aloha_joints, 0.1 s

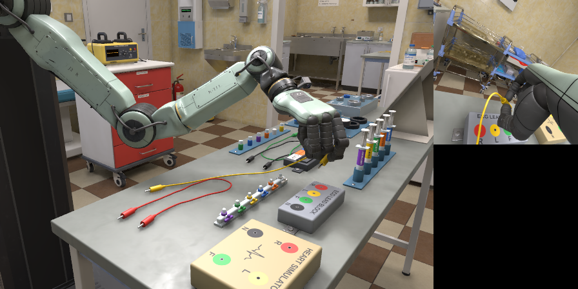R joints -36 39 85 -41 -84 49, 748 319 103, 33 -2 -94, 88 -36 32, 0, tips 22 44 128, 24 71 131, 8 54 75, -14 52 67. Torso joints 498. Base. Camera 1053 -318 375, -66 68 -33, 72 70 1
[-0.633, 0.682, 1.476, -0.722, -1.462, 0.847, 0.00, 0.022, 0.044, 0.128, 0.024, 0.071, 0.131, 0.008, 0.054, 0.075, -0.014, 0.052, 0.067, 0.498, 0.000, 0.000, 0.000]

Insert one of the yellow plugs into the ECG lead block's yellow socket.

[-0.649, 0.647, 1.510, -0.782, -1.468, 1.098, 0.00, 0.024, 0.054, 0.123, 0.026, 0.059, 0.125, 0.008, 0.054, 0.076, -0.014, 0.052, 0.067, 0.498, 0.000, 0.000, 0.000]
